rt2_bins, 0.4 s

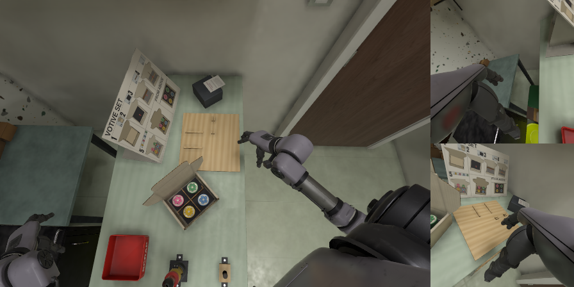R 327 -295 179, 0 23 -97, 99 -11 -3, 96, tips 15 -12 123, 26 106 124, 5 106 125, -11 40 66, -27 38 60. L 487 386 229, 0 0 -100, -100 0 0, 96, tips 15 12 123, 26 -105 124, 5 -106 125, -11 -40 66, -27 -37 60. Base. Camera 205 -34 930, 29 -22 -93, -60 -80 0

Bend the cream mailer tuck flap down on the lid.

0 154 182 153 192 126 138 37 128 137 129 127 119 129 128 118 128 128 128 128 128 128 128 128 128 128 128 128 128 11 128 124 129 128 133 129 128 133 128 128 128 128 128 128 128 128 128 128
